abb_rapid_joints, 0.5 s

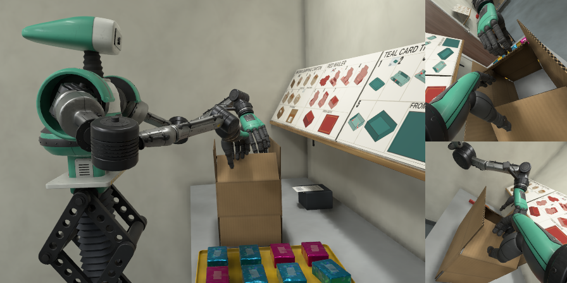R joints 62 58 -66 111 107 -44 -39, 442 -60 284, 9 34 -93, 24 90 35, 34, tips 15 23 124, 21 71 125, 4 72 126, -12 72 121, -27 73 110. L joints 54 30 -38 90 74 -83 -42, 525 84 285, 14 1 -99, -17 99 -2, 96, tips 15 12 123, 21 -106 124, 4 -106 126, -12 -107 122, -28 -105 102. Torso joints 367. Base. Camera 366 -1170 503, 1 99 -14, 100 -2 -6
T_ROB_R: MoveAbsJ [61.7,57.9,-65.5,111.0,107.3,-43.9,-38.6], vmax, fine, tool0;
T_ROB_R: g_MoveTo 34.1;
T_ROB_R: Set_thumb [15.4,22.5,124.2];
T_ROB_R: Set_index [21.2,71.2,125.1];
T_ROB_R: Set_middle [4.3,72.0,125.7];
T_ROB_R: Set_ring [-12.3,71.9,121.5];
T_ROB_R: Set_little [-27.2,73.3,109.5];
T_ROB_L: MoveAbsJ [53.8,29.7,-37.9,90.5,74.2,-82.9,-42.4], vmax, fine, tool0;
T_ROB_L: g_MoveTo 96.0;
T_ROB_L: Set_thumb [15.4,12.2,123.0];
T_ROB_L: Set_index [21.1,-106.0,124.1];
T_ROB_L: Set_middle [4.5,-106.5,125.5];
T_ROB_L: Set_ring [-12.5,-106.5,121.7];
T_ROB_L: Set_little [-27.9,-104.6,101.9];
Set_torso [366.5];
Set_base [0.0,0.0,0.0];

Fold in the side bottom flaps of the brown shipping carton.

T_ROB_R: MoveAbsJ [65.0,52.8,-72.2,109.7,96.9,-43.5,-31.1], vmax, fine, tool0;
T_ROB_R: Set_thumb [15.6,22.8,124.2];
T_ROB_R: Set_little [-27.2,73.4,109.5];
T_ROB_L: MoveAbsJ [52.4,28.1,-39.6,90.3,72.1,-80.6,-41.8], vmax, fine, tool0;
T_ROB_L: Set_thumb [15.6,12.2,123.2];
T_ROB_L: Set_index [21.0,-106.0,124.0];
T_ROB_L: Set_middle [4.4,-107.0,125.7];
T_ROB_L: Set_ring [-12.5,-107.3,122.0];
T_ROB_L: Set_little [-27.6,-105.0,102.0];
Set_base [0.0,0.1,0.0];
